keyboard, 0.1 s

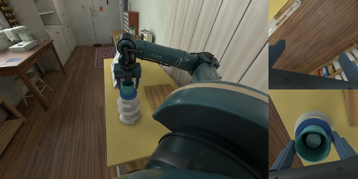R -29 314 427, -1 99 17, 100 0 8, 72. L -342 -1 96, 0 100 0, -64 0 -77, 110. Base. Head -50 38. Camera 1343, 0 62 79, 100 0 0

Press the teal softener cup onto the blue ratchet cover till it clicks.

R> r1
